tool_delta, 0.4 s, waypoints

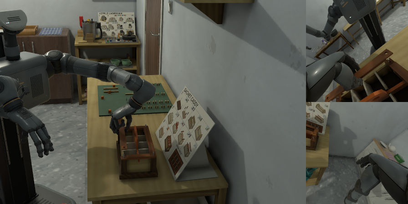R -386 606 997, 0 100 0, 87 0 -49, 96, tips 17 -13 122, 29 106 123, 6 107 125, -18 107 121. L -124 726 1333, 1 100 1, 99 -1 14, 19, tips 16 -28 123, 25 -64 125, 6 -64 125, -13 -42 57. Base. Camera 879, 1 40 92, 100 -2 0

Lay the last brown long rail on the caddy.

R500500500500500500500 L499500510500499499485t501489497i499507498m500506498r500501500 B500500500
